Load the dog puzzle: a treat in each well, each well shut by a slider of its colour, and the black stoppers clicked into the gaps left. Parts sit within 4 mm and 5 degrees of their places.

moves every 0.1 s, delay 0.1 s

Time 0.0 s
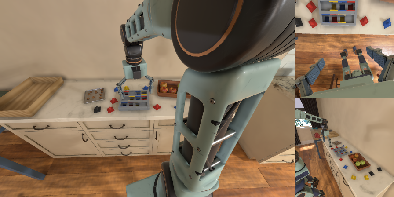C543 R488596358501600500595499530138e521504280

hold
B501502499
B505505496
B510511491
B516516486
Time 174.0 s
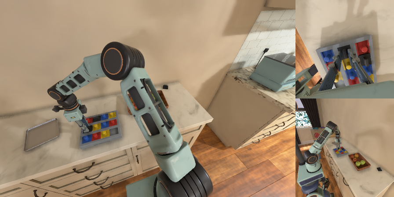C543 R409644342500600501469499595026e485535321

hold
R500495500
R500487500
R500476500
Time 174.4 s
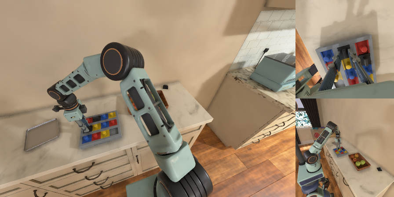C543 R409643342500600501469499595026e485534320

R500465500
R500466500
R500474500
R500486500
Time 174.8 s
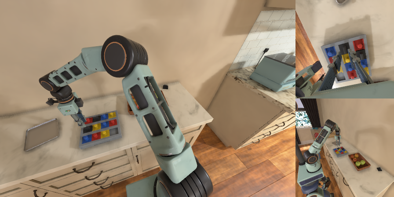C543 R409631342500600501469499595026e488530317

R500494500
hold
hold
hold
B500498500
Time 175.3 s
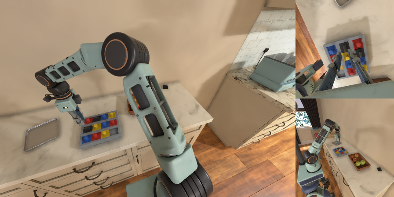C543 R409627342500600501469499595026e488529316

B500494500
B500488500
B500483500
B500479500
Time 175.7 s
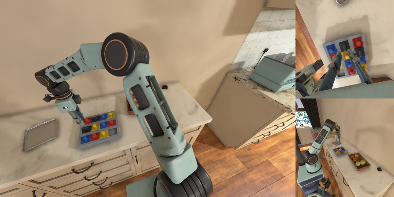C543 R409627342500600501469499595026e489529317

B500476500
B501472500
B501469501
B500466501
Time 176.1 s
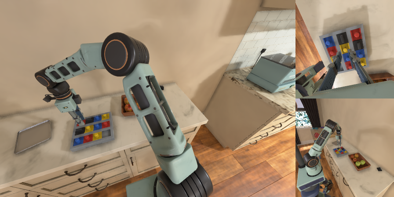C543 R409627342500600501469499595026e489529317

B500465500
R500500500 B500463500
B501463500
B501463500
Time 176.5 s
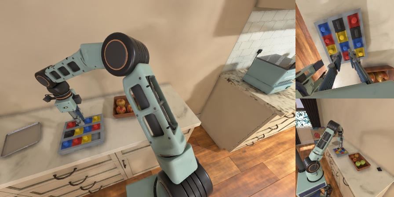C543 R409627342500600501469499595026e488529317

B500464500
B500465501
B500467501
B500469500
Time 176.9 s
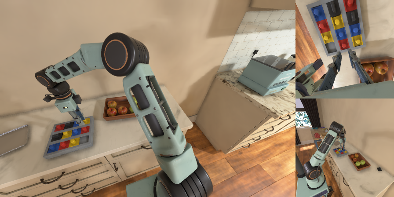C543 R409627342500600501469499595026e488529317

B500472500
B501476500
B501480500
B500484500
